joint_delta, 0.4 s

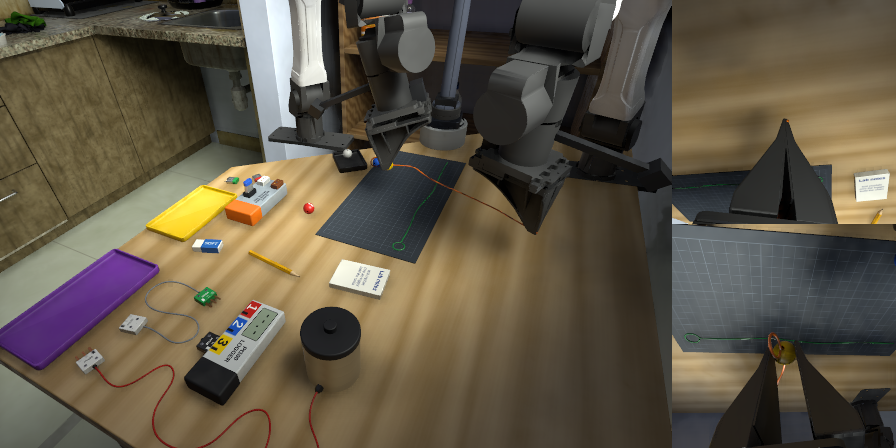R joints 47 4 109 53 76 -51, 269 -62 79, -2 32 -95, -99 -16 -3, 19. L joints 27 18 93 71 86 -90, 384 172 77, -5 -5 -100, 89 -45 -2, 0. Camera 864 91 411, -73 -31 -60, -36 93 -4

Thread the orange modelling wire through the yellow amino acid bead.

R500500500500500500499
